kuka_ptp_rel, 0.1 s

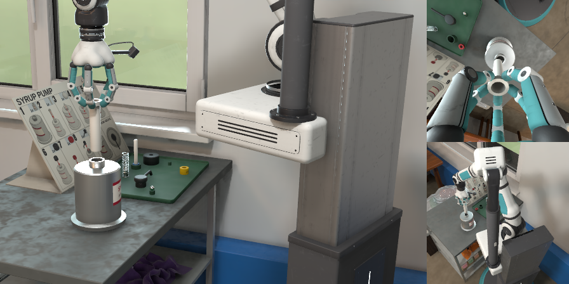R joints -23 20 111 0 49 -66, 510 194 319, 0 -1 -100, 0 100 -1, 32, tips 0 -24 147, 23 -7 146, 14 20 147, -14 19 147, -23 -7 146. Torso joints 822. Base. Camera -700 1194 692, 61 -74 -29, -76 -64 2

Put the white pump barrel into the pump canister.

PTP_REL {A1 -0.08, A2 0.11, A3 0.06, A4 0.00, A5 -0.17, A6 0.08}
GRIP(17.1)
